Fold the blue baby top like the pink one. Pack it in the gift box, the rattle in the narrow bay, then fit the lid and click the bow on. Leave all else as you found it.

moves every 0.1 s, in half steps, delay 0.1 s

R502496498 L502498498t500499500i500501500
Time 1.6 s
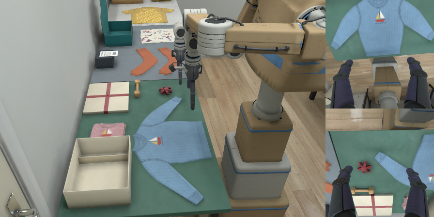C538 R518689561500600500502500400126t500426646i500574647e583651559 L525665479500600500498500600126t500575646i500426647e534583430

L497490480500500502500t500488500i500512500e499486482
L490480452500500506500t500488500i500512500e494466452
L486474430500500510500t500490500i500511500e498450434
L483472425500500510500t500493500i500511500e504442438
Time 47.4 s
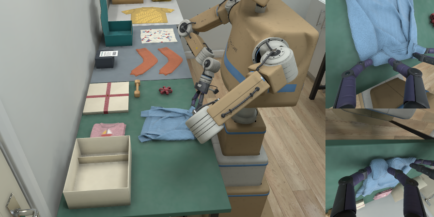C538 R535721528464583457519461410043t500469646i500529646e533650613 L535721492462583541516462591043t500531646i500471646e530646412

hold
R502494504 L504494496500500498500
R500482512500500496500 L502482488500500496500
R499470520500500494500t500501500 L499472480502500494500
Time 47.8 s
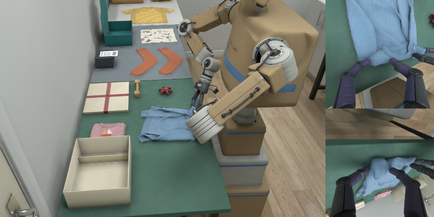C538 R535720529464583457519461410046t500468646i500531647e533650613 L535720492463583541516462591045t500531646i500470647e530646412

R497466524500500494500 L497468474500500494500
R499468524502500494500 L499468474500500494500
R499470526502500492500 L499468476500500494500
R497474524 L499474478500500494500
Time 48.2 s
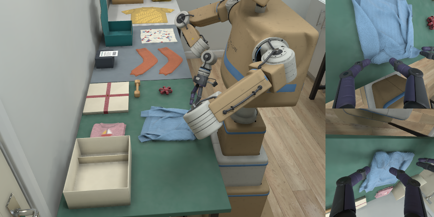C538 R534713533468584456517460410045t500469646i500531647e528640615 L534714487466584542514461591045t500531646i500470647e528638408

L500486486
hold
L502498500
R502498500
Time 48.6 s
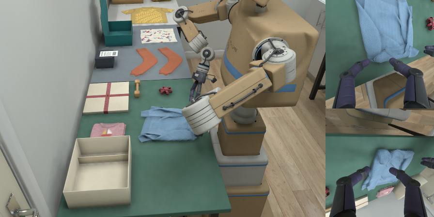C538 R534711536469585457516460410045t500469646i500531647e526634616 L534711484468585542513460591045t500531646i500470647e526633407

hold
R496490502502500498500 L494490496498500498500
R476472511508502496500 L475472485492498496500
R457458520514504494500 L459458471486496494500
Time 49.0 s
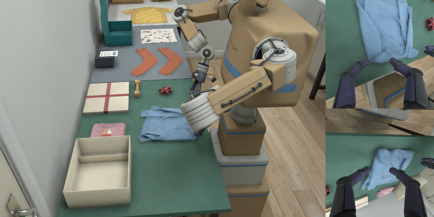C538 R533710536470585457516460410045t500469646i500531647e524632614 L533710484469586541513461591045t500531646i500470647e525631409

R447452526518506493500 L451452462482494493500
R449450528520506493500 L451450462480492493500e491384530
R453450526520506493500 L453450464480494493500e501398516
R447458520520506495500 L447456470482494495500e508418506
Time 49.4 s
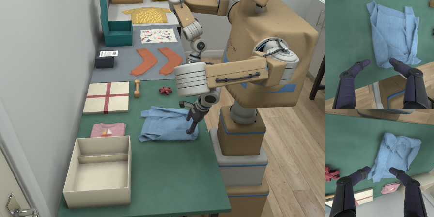C538 R522700542473591469511471405045t500469646i500531647e517609604 L522700476471591529508472596045t500531646i500469647e519608416

R438478504518506499500e499448468 L437478484484494499500e502456514
R428496494518506501500e495470458 L428496496482494501500
R424502491516506503500 L424502501482496503500
R426502491516504503500 L426500501484496503500
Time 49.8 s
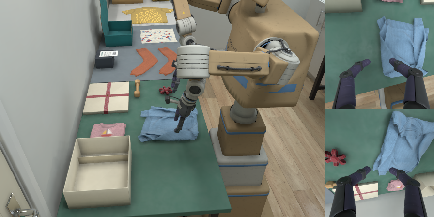C538 R508697543473594482506483402045t500469646i500531647e516597598 L508697473472594516503484599045t500531646i500469647e519597419

R428502490516504503500 L428500500484494503500
R428504488516504503500 L428502500484494503500
R428504490516506503500 L426504501484496503500
R440500492512504504500 L438502500486496504500
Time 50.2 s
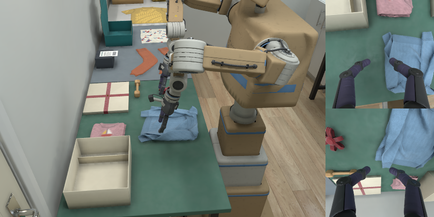C538 R492698541471595494503495400045t500469646i500531647e515597589 L492698473470595504500496600045t500531646i500469647e518596427

R468498495508502504500e497502470 L468498501
Re500496486 L494496502
hold
R504498500
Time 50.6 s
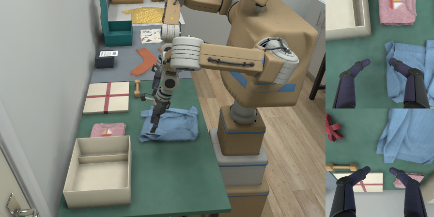C538 R485699541469595499502500400045t500469646i500531647e514597582 L486699473469595499498500600045t500531646i500469647e517597433

R496506496t500501500i500498500 L504494490502500500500
R484524487500500498500t500506499i500491498 L511486466506502498500
R475540477500500496500t500501500i500498500 L518478441510504498500
R471544473t500507499i500490498e493560476 L522474433512504498500
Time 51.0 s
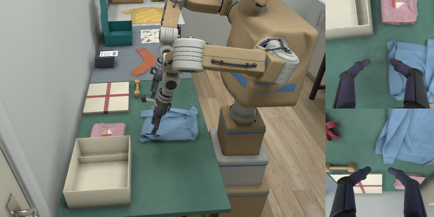C538 R483702539471596499502500400037t500473646i500526646e513599580 L487697468469595502499498600045t500531646i500469647e517596428

R471544473500500498500t500501500i500499500 L522474435512502496500e536500397
R471546475498500498500t500500501i500501501 L522474435510502496500
R471544475498500498500t500498501e503556468 L520474435510504496500
R471544475500500498500e507560462 L520474435512504496500e557508410
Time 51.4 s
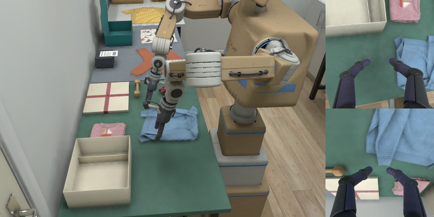C538 R475714532473596499502499400035t500473646i500525646e513614572 L492691452472595512502488599045t500531646i500469647e528594402

R475540479500500498500 L518478447510502496500e553518422
R488530488i500501500 L511488472
R498522500 L506494494
R502518506
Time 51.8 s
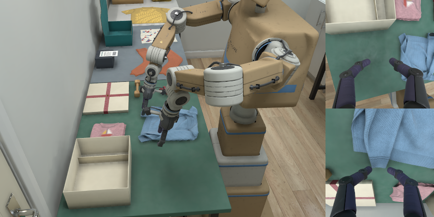C538 R472721529475597499502500400036t500473646i500526647e514621567 L494689445474595517503483599045t500531646i500469647e535597391

R502516504
R504516500e506526496
R504514500 L502498500
hold
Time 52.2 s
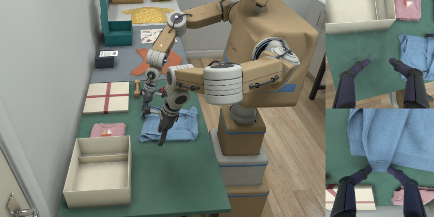C538 R472725529475597499502500400036t500473646i500526647e515624566 L494688445474595516503484599045t500531646i500469647e535596392

Rt500499500
hold
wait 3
L500496504
hold
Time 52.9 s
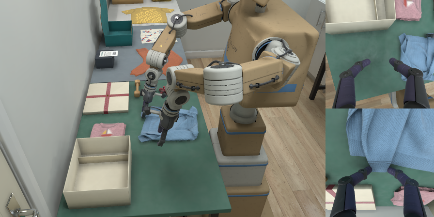C538 R472725529474597499502500400036t500473646i500526646e515626566 L494689445474595516503484599045t500531646i500469647e535596392

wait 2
Rt500504500i500496500
Ri500495500
Rt500504500
Rt500505500i500495500
